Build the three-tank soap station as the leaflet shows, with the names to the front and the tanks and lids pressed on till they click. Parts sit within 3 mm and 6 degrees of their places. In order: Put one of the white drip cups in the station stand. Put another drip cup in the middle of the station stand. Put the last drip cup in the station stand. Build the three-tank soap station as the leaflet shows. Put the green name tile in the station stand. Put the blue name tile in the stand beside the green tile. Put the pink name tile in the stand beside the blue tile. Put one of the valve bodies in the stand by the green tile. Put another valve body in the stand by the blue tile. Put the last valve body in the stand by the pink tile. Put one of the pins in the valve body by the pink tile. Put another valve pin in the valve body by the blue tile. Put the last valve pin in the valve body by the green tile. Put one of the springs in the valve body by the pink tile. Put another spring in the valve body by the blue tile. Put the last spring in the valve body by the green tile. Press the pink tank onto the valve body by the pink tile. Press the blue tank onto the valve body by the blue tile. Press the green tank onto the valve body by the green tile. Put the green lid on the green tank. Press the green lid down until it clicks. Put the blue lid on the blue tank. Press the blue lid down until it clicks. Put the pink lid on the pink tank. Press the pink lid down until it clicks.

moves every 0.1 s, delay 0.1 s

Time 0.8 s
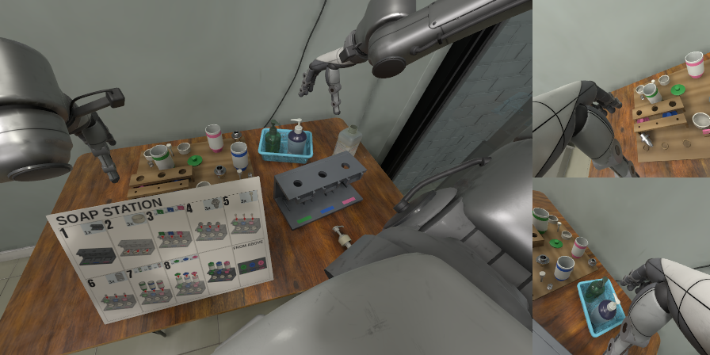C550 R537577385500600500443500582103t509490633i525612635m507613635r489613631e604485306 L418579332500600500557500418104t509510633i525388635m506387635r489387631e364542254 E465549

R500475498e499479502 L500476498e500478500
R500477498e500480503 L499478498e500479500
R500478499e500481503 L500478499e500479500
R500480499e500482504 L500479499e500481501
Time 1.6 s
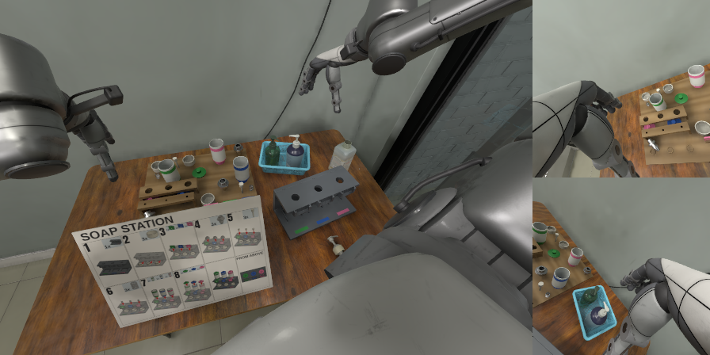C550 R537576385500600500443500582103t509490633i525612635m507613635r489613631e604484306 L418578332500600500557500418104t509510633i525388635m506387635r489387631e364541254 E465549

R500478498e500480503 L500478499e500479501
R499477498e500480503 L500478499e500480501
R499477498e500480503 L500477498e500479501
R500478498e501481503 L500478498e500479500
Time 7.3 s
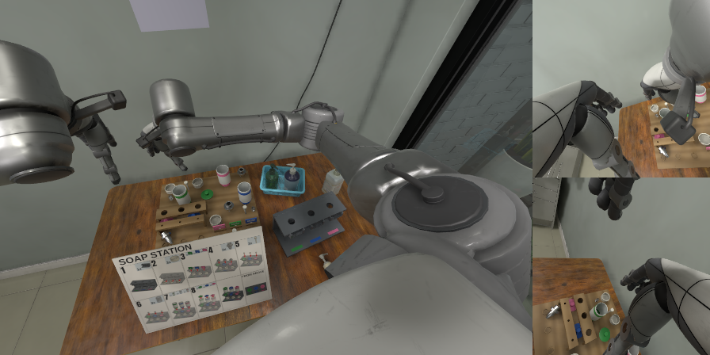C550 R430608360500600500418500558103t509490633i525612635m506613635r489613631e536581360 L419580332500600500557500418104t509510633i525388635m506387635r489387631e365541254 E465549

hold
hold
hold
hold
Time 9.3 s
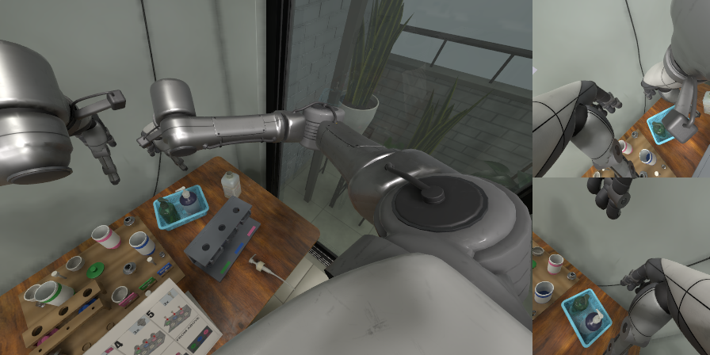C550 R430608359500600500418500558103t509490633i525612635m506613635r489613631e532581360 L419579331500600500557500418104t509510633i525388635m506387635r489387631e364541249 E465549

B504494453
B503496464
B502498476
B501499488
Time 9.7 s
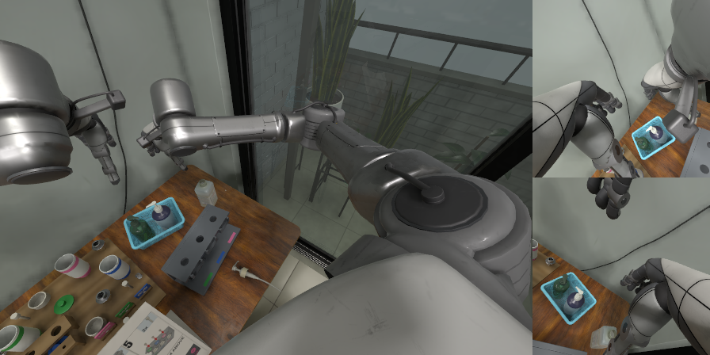C550 R430608359500600499418500558103t509490633i525612635m506613635r489613631e534581360 L419579331500600499557500418104t509510633i525388635m506387635r489387631e364541251 E465549

hold
hold
hold
hold
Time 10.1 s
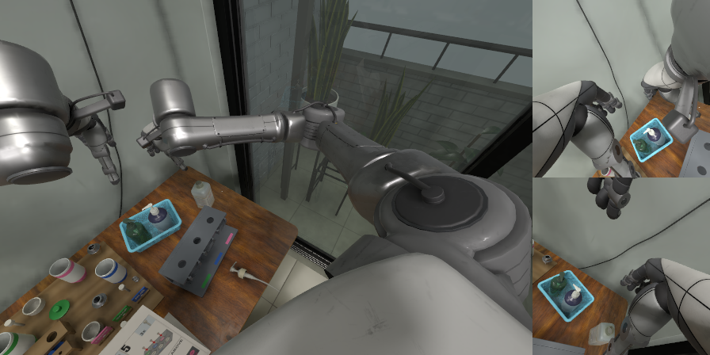C549 R430608359500600500418500558103t509490633i525612635m506613635r489613631e536581360 L419579331500600500557500418104t509510633i525388635m506387635r489387631e365541254 E465549

hold
E504501
E521503
E551508
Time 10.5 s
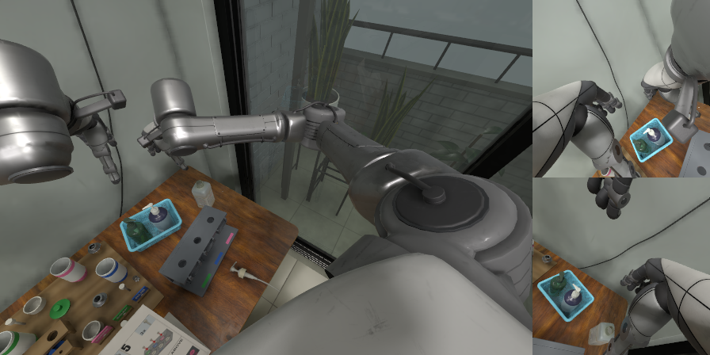C550 R431608360500600500419500559103t509490633i525612635m506613635r489613631e537581360 L420579332500600500556500417104t509510633i525388635m506387635r489387631e365541255 E466550

E586513
E616517
E634520
E639521
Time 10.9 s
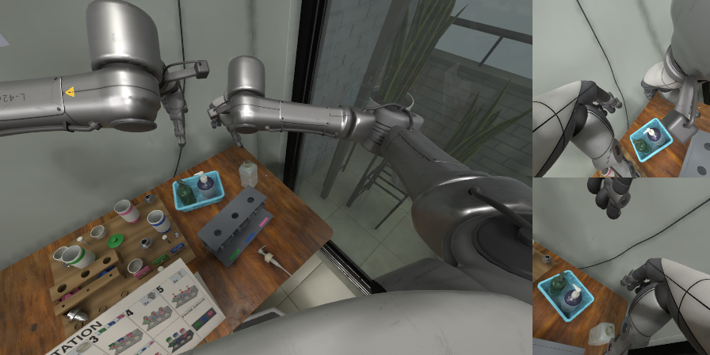C553 R481607377500600500445500583103t509490633i525612635m506613635r489613631e580580339 L461578355500600500523500403104t509510633i525388635m506387635r489387631e382540302 E487553

E629520
E606516
E571511
hold
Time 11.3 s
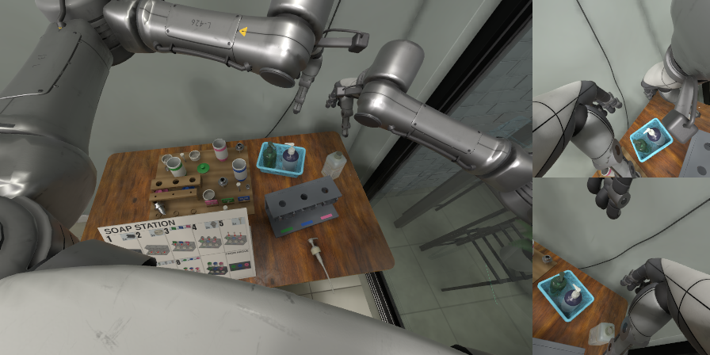C557 R558605368500600500495500600103t509490633i525612635m506613635r489613631e624578285 L529577359500600500471500404104t509510633i525388635m506387635r489387631e434538353 E517557

hold
hold
hold
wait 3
Li499500500m500502500
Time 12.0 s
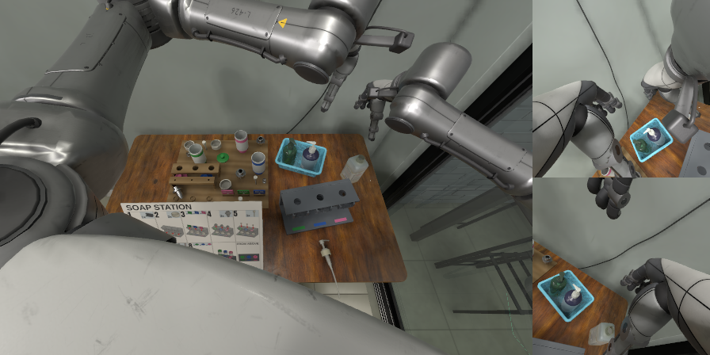C558 R569605363500600500503500600103t509490633i525612635m506613635r489613631e628578275 L540577356500600500463500407104t509510633i525388635m506387635r489387631e445538359 E522558

Li497500500m499521498r499511501
Li494500500m498547484r499545493
Li493500500m500559458r500563468
Lm501543454r501555443
Li497500500m502518466r502526449
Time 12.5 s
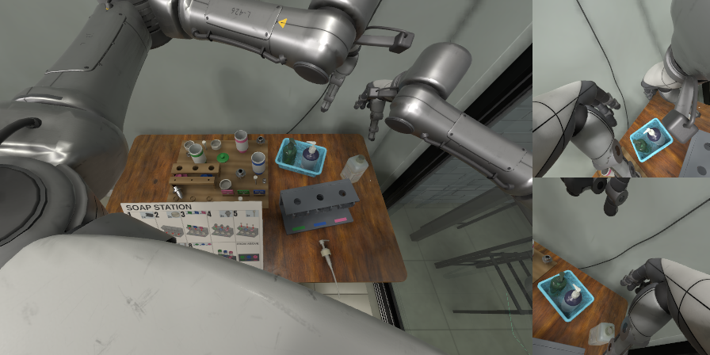C558 R569605363500600500503500600103t509490633i525612635m506613635r489613631e628578275 L540577356500600500463500407083t509510633i519388635m505435618r487431623e445538359 E522558

Lm501504486
Lm500501493r500500492
Lm500500495r500499498
R502499498499498502500
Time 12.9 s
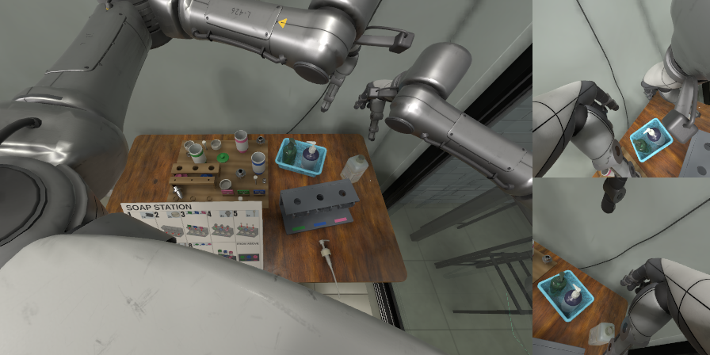C558 R569605363500600500503500600103t509490633i525612635m506613635r489613631e628578275 L540577356500600500463500407073t509510633i516388634m507453584r489457573e445538359 E522558

R505498496498496506500 Lr500500499
R517504491497493510500
R531513484496491512500
R541521479495491513500
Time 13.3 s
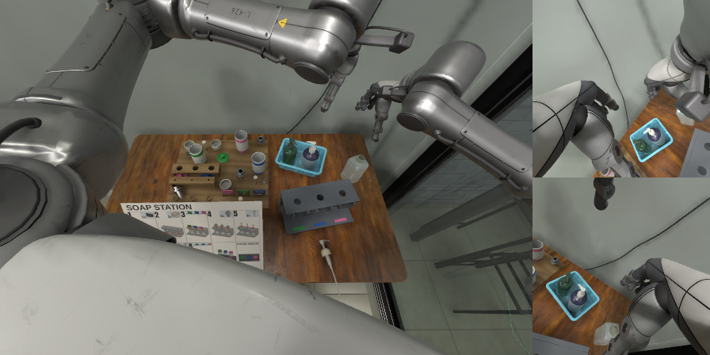C558 R572606361492600497497503600103t509490633i525612635m506613635r489613631e632578270 L540577356500600500463500407073t509510633i516388634m507453580r489457571e445538358 E522558

R544525476495491513500
R545528476495491513500
R544529477495491513500
R543529478495491513500
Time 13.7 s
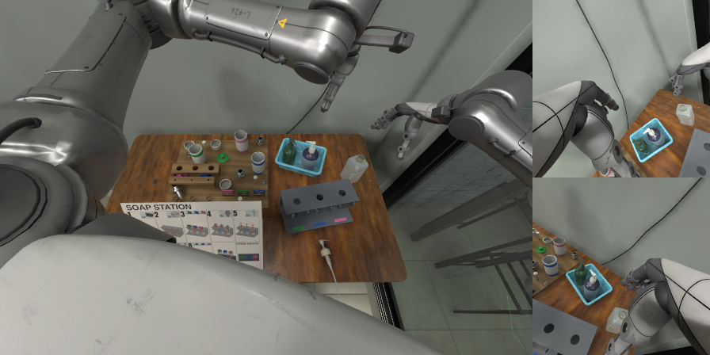C558 R589616352475596487482508598103t509490633i525612635m506613635r489613631e641580252 L540577356500600500462500407073t509510633i516388634m507453580r489457571e444538359 E522558

R542528479496492512500
R539527480496492511500
R534527481495491511500
R524522487496492510500
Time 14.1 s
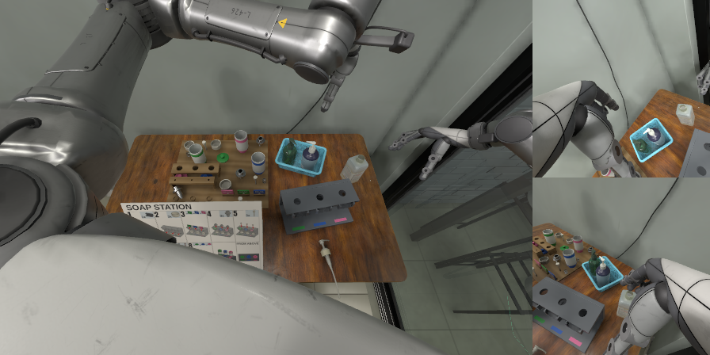C558 R607628342460589477468510594103t509490633i525612635m506613635r489613631e644581242 L540577356500600500463500407073t509510633i516388634m507453580r489457571e445538359 E522558

R513515494496494508500
R504508497497496505500
hold
R498499499500499500500
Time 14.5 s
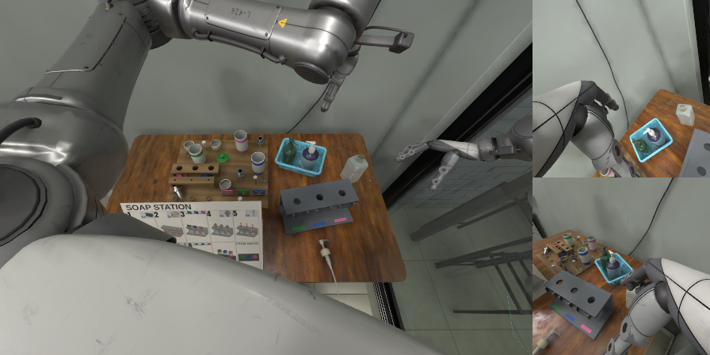C558 R614635338452582469458510590103t509490633i525612635m506613635r489613631e641584245 L540577356500600500463500407073t509510633i516388634m507453580r489457571e444538359 E522558

hold
hold
hold
hold
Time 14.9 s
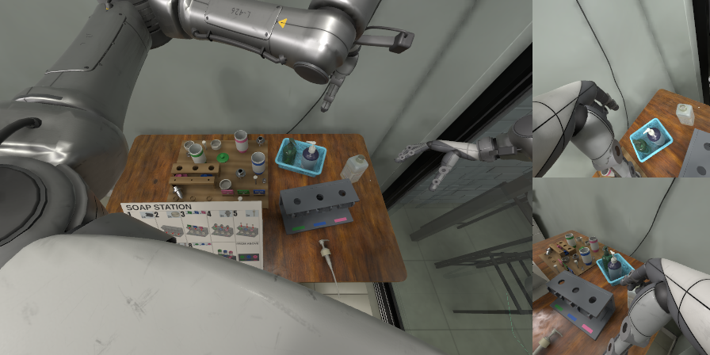C558 R614635338452582468458510590103t509490633i525612635m506613635r489613631e641584245 L540577356500600500463500407073t509510633i516388634m507453580r489457571e445538359 E522558

hold
hold
L490504504501498503500t501495501i500507501
L481511510502497505500t501492501i500510501
L473521515501497505500t502489501i500512501
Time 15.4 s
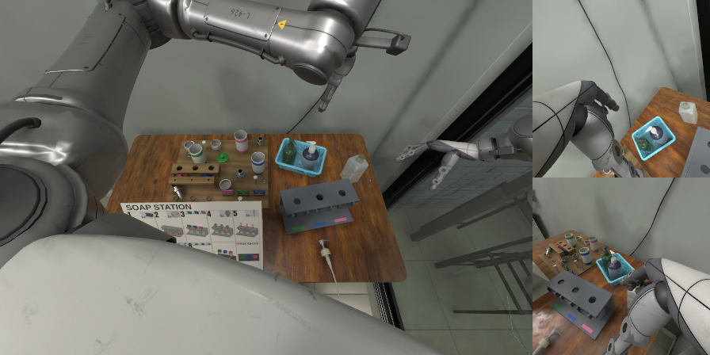C558 R614636338452582468458510590103t509490633i525612635m506613635r489613631e641584245 L537578358497600501464500407069t509507634i516392635m507453580r489457571e444538359 E522558

L467531519501497505500t502489500i500511500
L464536521502497505500t502491500i500511500
L464537521502497506500t502491500i500511500
L465537520502497506500t502491500i500511500e476514495
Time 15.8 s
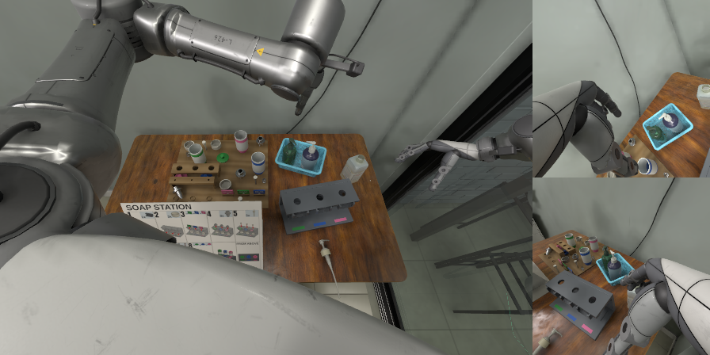C558 R614636338452582468458510590103t509490633i525612635m506613635r489613631e641584245 L524591366489599502468499405048t511494634i516407635m507453580r489457571e434544358 E522558

L465537520502496506500t502490500i500511500
L465537520502496506500t502491500i500511500
L466537520502497506500t502491500i500511500
L465538521502497506500t501492500i500511500
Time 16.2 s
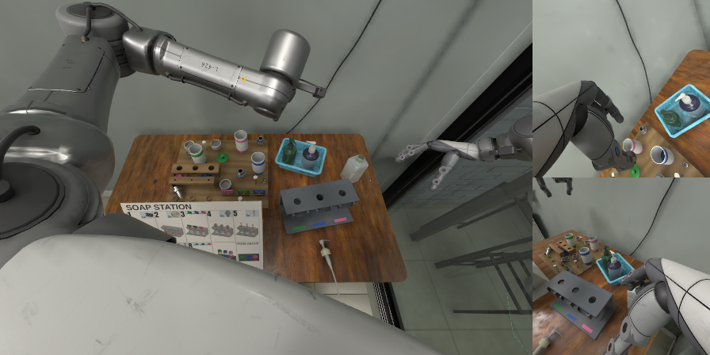C558 R614635338452582468458510590103t509490633i525612635m506613635r489613631e641584245 L509607375480598504473498404030t513483634i516420636m507453580r489457571e423550355 E522558

L465537520502496506500t501493500
L465537520502496506500t502492500i500506500e487511494
L466537520502497506500t502490500i500504500
L466537521502497506500t500497499i500506499
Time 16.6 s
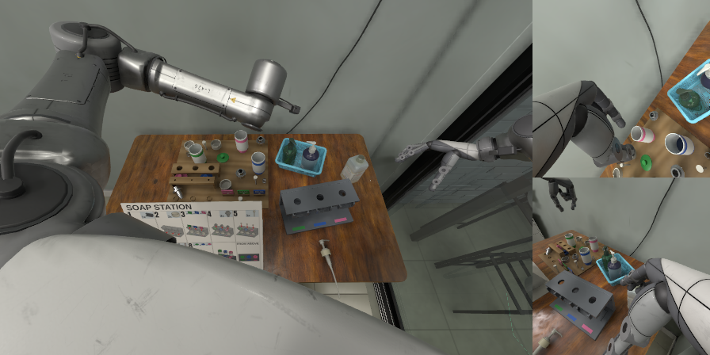C558 R614636338452582468458510590103t509490633i525612635m506613635r489613631e641584245 L494624385471596505478498402016t515474634i517430636m507453580r489457571e416556352 E522558

L465537520502496506500t501485496i502518494m500500498r500499498
L466537520503496506500t500499500i499500500m500500501r501500500
L466537520503497506500t500499501i499495501m500500501r500500501
L466537520502497506500t499502501i499495502m500500501r500500501e497513496
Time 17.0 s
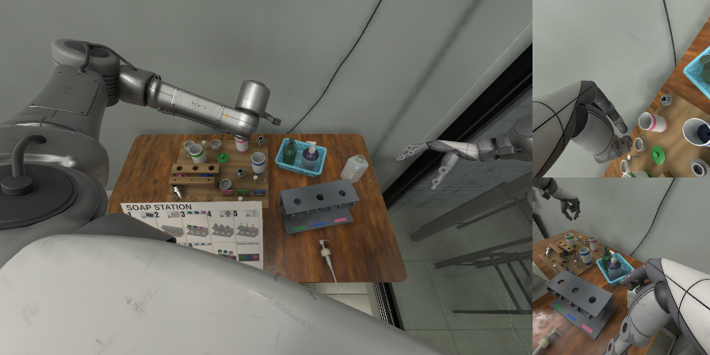C558 R614636338452582468458510590103t509490633i525612635m506613635r489613631e641584245 L480640394462592505484499401002t516465633i517439634m507453580r489456570e411563349 E522558

L465537520502497506500t501487497i502512496m500500497r500500498
L467537521503497505500t500500501i500499500m500500499r501500500
L467538521503497505500i499494501r500500501
L466537520502496506500t499507502
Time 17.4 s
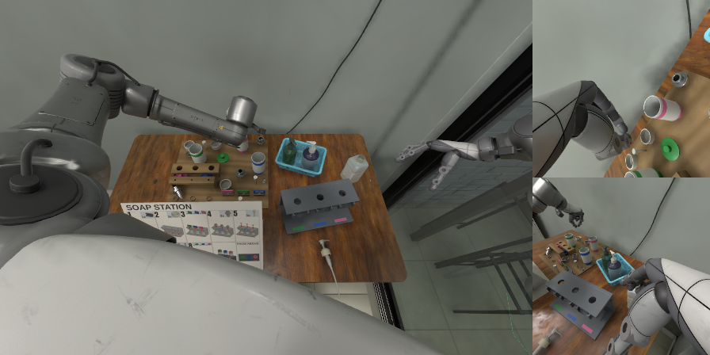C558 R614635338452582468458510590103t509490633i525612635m506613635r489613631e642584245 L465656403454588505489500401000t517462633i518440633m507453579r490457570e410569347 E522558

L466537520502496506500m500500501e510519498
L467537520503497505500e512521498
L468536520503498504500e511522496
L469536519502498504500
